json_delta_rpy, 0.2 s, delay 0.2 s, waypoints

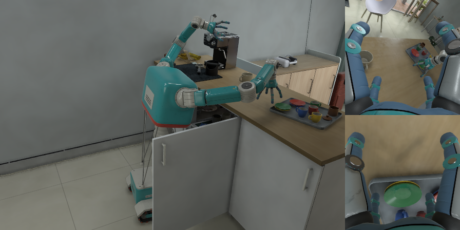R 610 -286 910, 11 0 -99, 93 -35 11, 126, tips 0 -73 123, 73 0 123, 0 73 123, -73 0 123. L 491 162 1240, 84 -48 -24, 10 -31 95, 120, tips 0 67 123, 66 0 123, 0 -66 123, -67 0 123. Base. Camera -564 -1771 1618, 30 85 -43, 95 -32 3

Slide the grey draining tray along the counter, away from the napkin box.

{"right": {"position": {"x": 6.5, "y": -4.5, "z": -21.5}, "rotation": {"roll": 0.1, "pitch": 3.7, "yaw": 0.0}, "thumb": {"thumb_x": 0.0, "thumb_y": 0.1, "thumb_z": 0.0}, "index": {"index_x": -0.1, "index_y": 0.0, "index_z": 0.1}, "middle": {"middle_x": 0.0, "middle_y": -0.1, "middle_z": 0.1}, "ring": {"ring_x": 0.1, "ring_y": 0.0, "ring_z": 0.1}}, "left": {"position": {"x": 0.3, "y": -0.2, "z": -0.6}, "rotation": {"roll": 0.1, "pitch": 0.0, "yaw": 0.0}, "grip": 0.94, "thumb": {"thumb_x": 0.0, "thumb_y": -0.1, "thumb_z": 0.0}, "index": {"index_x": 0.3, "index_y": 0.0, "index_z": -0.1}, "middle": {"middle_x": 0.0, "middle_y": -0.3, "middle_z": -0.1}, "ring": {"ring_x": 0.5, "ring_y": 0.0, "ring_z": -0.1}}}
